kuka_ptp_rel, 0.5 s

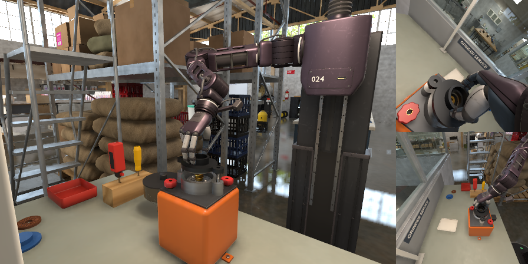R joints 83 64 -108 116 38 -52 73, 484 -230 246, -1 0 -100, 100 3 -1, 42, tips 13 13 105, 20 69 105, 5 67 105, -8 36 47, -18 35 43. Torso joints 783. Base. Camera 900 92 409, -78 -60 -18, -61 79 0

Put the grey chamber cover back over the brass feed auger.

PTP_REL {A1 -0.35, A2 -0.07, A3 0.04, A4 0.12, A5 -0.46, A6 -0.07, A7 0.37}
GRIP(27.8)
